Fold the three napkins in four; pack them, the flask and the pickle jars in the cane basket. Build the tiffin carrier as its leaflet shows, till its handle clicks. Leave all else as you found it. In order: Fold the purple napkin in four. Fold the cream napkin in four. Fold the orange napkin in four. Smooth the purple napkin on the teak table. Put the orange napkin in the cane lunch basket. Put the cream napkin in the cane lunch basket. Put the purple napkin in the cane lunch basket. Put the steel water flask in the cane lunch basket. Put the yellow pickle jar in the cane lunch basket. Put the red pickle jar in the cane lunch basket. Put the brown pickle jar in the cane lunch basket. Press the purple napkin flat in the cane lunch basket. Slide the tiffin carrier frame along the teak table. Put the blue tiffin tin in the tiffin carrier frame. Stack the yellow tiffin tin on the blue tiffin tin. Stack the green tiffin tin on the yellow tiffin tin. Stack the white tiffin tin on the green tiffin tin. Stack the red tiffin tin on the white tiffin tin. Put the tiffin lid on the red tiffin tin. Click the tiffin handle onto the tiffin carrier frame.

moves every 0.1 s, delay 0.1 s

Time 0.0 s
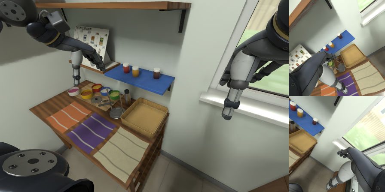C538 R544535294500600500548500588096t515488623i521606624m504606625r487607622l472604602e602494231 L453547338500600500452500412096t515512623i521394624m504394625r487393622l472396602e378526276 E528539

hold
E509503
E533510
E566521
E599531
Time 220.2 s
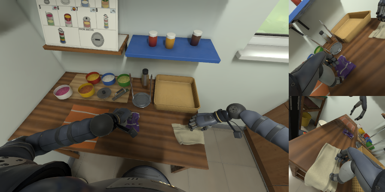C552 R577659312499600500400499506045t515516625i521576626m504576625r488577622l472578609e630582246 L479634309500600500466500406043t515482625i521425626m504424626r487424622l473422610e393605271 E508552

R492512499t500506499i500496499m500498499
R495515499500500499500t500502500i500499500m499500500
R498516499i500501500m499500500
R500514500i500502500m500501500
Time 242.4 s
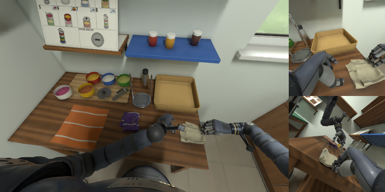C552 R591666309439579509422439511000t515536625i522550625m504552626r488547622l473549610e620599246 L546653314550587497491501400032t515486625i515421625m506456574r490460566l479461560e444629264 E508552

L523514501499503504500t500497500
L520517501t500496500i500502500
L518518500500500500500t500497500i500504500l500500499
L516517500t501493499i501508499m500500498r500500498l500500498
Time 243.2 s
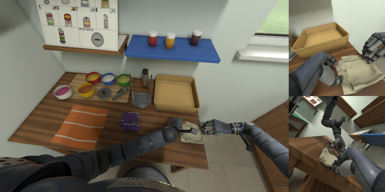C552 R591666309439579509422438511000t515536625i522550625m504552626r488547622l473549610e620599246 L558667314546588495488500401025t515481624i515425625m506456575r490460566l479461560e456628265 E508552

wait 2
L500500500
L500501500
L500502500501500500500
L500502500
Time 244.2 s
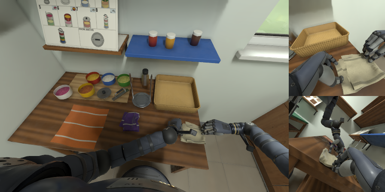C552 R591666309439579509422439511000t515536625i522550625m504552626r488547622l473549610e620599246 L558668314547588496488501401026t515481625i515425625m506456574r490460566l478461560e456628265 E508552

hold
hold
R498495500499499499500 L500501500
R496490500
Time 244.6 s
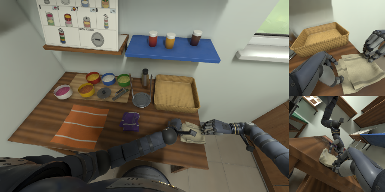C552 R591666309439579509422439511000t515536625i522550625m504552626r488547622l473549610e620599246 L558668314547588496488502401026t516481625i515425625m506456574r490460566l478461560e456628265 E508552

R495487500500499498500 Lt499501500
R494485500500499498500 Lt498501500
R493484501500499498500e510487495
R491484501500499498500
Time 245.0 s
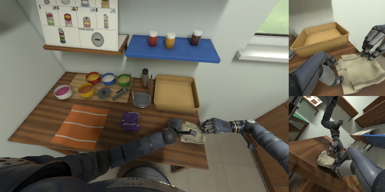C552 R588660309442581507420441510000t515536625i522550625m504553626r488547622l473549610e625594242 L558668314547588496488502401026t516481624i515425625m506456574r490460566l478461560e456628265 E508552

R489483501500499498500
R487483500499499498500
R487483500499499498500
R488483501500499498500
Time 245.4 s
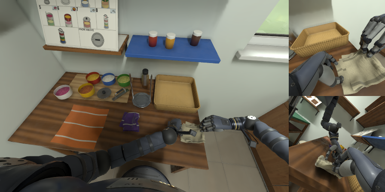C552 R583653309444583505418444509000t515536625i522550625m504552626r488547622l473549610e628590240 L558668314547588496488502401026t516482624i515425625m506456574r490460566l478461560e456628265 E508552

R486485502500499498500 Lt498501500
R485486501500499497500
R484487501500499497500
R485488501500499498500 Lt497501499
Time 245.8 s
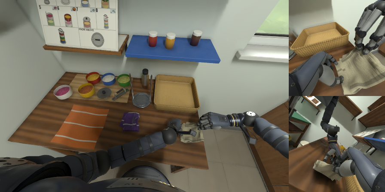C552 R577647310448585505415448508000t515536625i522550625m504552626r488547622l473549610e630586239 L558668314547588496488502401026t516482624i515425625m506456574r490460566l478461560e456628265 E508552

R485491501500499498500
R485494501 Lt497501500
R486496501
R488497501
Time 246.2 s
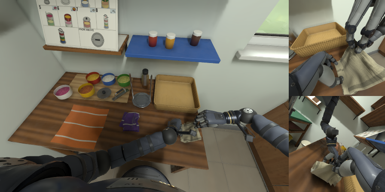C552 R571643310450586504414450507000t515536625i522550625m504552626r488547622l473549610e630586239 L558668314547588496488502401026t515482624i515425625m506456574r490460566l478461560e456628265 E508552

R493498500
R497499500
hold
hold
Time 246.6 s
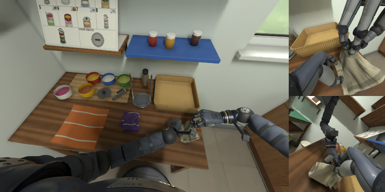C552 R568643310450586504414450507000t515536625i522550625m504552626r488547622l473549610e630586239 L558668314547588496488502401026t515482624i515425625m506456574r490460566l478461560e456628265 E508552

hold
R502505500
R505509500500500501500e499502502
R507509499e500500502
R510508499500500502500
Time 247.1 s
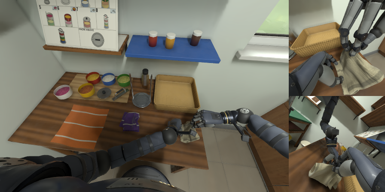C552 R570645310449586504414449507000t515536625i522550625m504552626r488547622l473549610e630587240 L558668314547588496488502401026t515482624i515425625m506456574r490460566l478461560e456628265 E508552

R512509499500499502500
R513509499500499502500
R514510500500499502500
R513511500500500503500 Lt498501500
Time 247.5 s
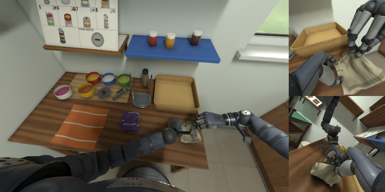C552 R575649310446584504416446506000t515536625i522550625m504552626r488547622l473549610e628589240 L558668314547588496488502401026t515482624i515425625m506456574r490460566l478461560e456628265 E508552

R513512500500500503500
R513513499500500503500
R512514499500500503500
R510514499500500503500
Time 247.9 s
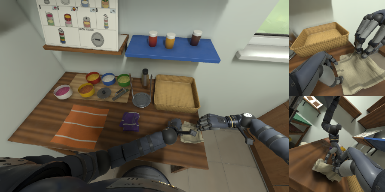C552 R581654309442582504419442506000t515536625i522550625m504552626r488547622l473549610e626593242 L558668314547588496488502401026t515482624i515425625m506456574r490460566l478461560e456628265 E508552

R509514500
R508514500500500502500
R506513500
R504513500500500501500
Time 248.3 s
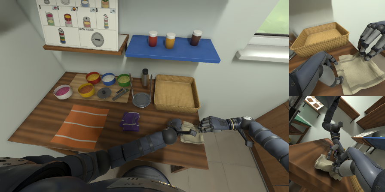C552 R584660309439579504421439506000t515536625i522550625m504552626r488547622l473549610e622597245 L558668314547588496488502401026t515482624i515425625m506456574r490460566l478461560e456628265 E508552

R504512500
R502510499
R501506499
Lt499501500
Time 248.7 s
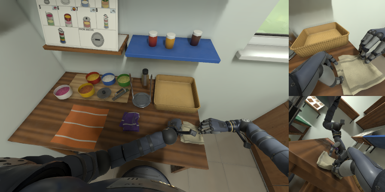C552 R586665309439579504421439506000t515536625i522550625m504553626r488547622l473549610e620599247 L558668314547588496488502401026t515482624i515425625m506456574r490460566l478461560e456628265 E508552

Lt499501501
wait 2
Rt501513496i498497499m500499499r499505501l498505500
R499500501t500500498i499509500m500508499r500513501l498513500
R498499501t500491499i500518501m500514499r500516500l499521501
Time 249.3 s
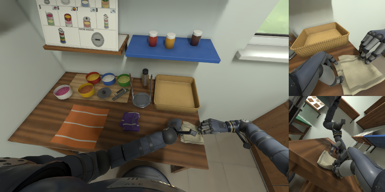C552 R586665309439579504421439506000t515537625i521551626m504553626r487549622l472551610e620599247 L558668314547588496488502401026t515481625i515425625m506456574r490460566l478461560e456628265 E508552

R497498501t500488499i500520500m501514499r500516499l501515500 Lt499501499
R497497500i500512499r500510499
R497497500t500495500i499503499m500503500l501503499
R497497500 Lt498501500
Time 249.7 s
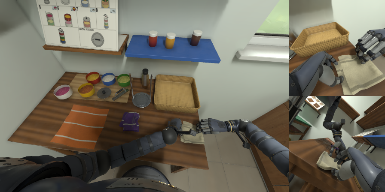C552 R584664309439579504421439506027t515527624i521569625m504568625r487567621l472568610e620598246 L558668314547588496488502401026t515482624i515425625m506456574r490460566l478461560e456628265 E508552

R497498500i500499500
R498498500
hold
Rt500501500
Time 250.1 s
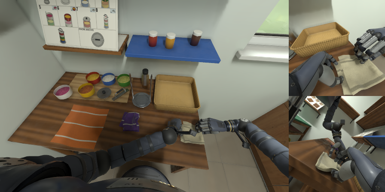C552 R583663309439579504421439506027t515526624i521568625m504568625r487568621l472570609e621598246 L558668314547588496488502401026t515482624i515425625m506456574r490460566l478461560e456628265 E508552

R501500499
R508499499
R517498499
R523498499e502495506
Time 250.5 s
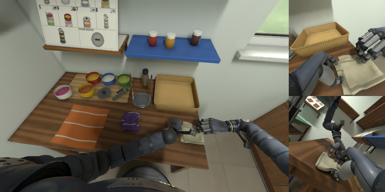C552 R587663309439579504421439506026t515526624i521568625m504568625r487568621l472570609e621598246 L558668314547588496488502401026t515482624i515425625m506456574r490460566l478461560e456628265 E508552

R524498498500500499500t500498500i500501500m500501500r500502500l500501500e503494506
R519494498500502496500
R512491498499504494500t500497500i500503500m500503500r500503500l500503500 L499500500
R509489498499505492500i500502500l500502500 L495494500t498501500
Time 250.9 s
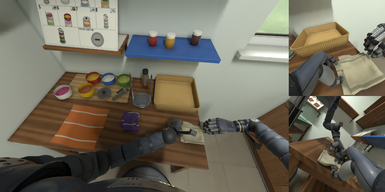C552 R595660308443582505418443509029t515525624i521569625m504569625r487570621l472571609e624594244 L558668314546588496488502401027t515482624i515425625m506456574r490460566l478461560e456628265 E508552

R507488499499505491500t500497500i500503500m500503500r500503500l500503500 L490486500
R506487499499505490500 L486479501t501500500
R505488498498506491500t500497500i500503500m500503500r500503500l500503500 L484477502
R505489499499506492500 L484477502e485499506
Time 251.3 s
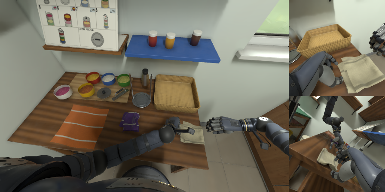C552 R599655307456589507412455517035t515522624i521572625m504572625r487573621l472574609e631585237 L552660315546588496488502401027t514483624i515425625m506456574r490460566l478461560e451628265 E508552

R505490499499505492500t500497500i500502500m500502500r500502500l500502500 L484478501t501499500e485498506
R505491499499504493500t500498500 L485480501e487499504
R504492499499503494500i500501500l500501500 L488483501e490499503
R502495499500502497500 L493490501
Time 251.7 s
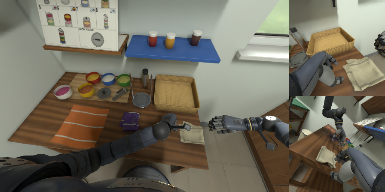C552 R601652307466594508409465523040t515519624i521574625m504574625r487575621l472576609e634579233 L546652315547588496488502401026t515482624i515425625m506456574r490460566l478461560e445628267 E508552

R500498500500501499500
hold
hold
R494495500499503498500m500501500 L493498501500502501500
